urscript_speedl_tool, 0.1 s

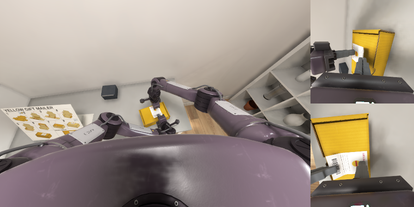R -7 758 367, 0 100 1, -36 -1 93, 0. L 25 752 286, -30 57 76, 21 82 -53, 1. Base. Camera 841, 0 89 46, 100 0 0

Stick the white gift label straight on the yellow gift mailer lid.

speedl(in_tool([0.000, 0.003, 0.002, 0.00, 0.00, 0.00]), a=5) # right
rq_move(255) # right
speedl(in_tool([0.000, 0.000, 0.000, 0.00, 0.00, 0.00]), a=5) # left
rq_move(220) # left
set_base([0.000, 0.000, 0.00])
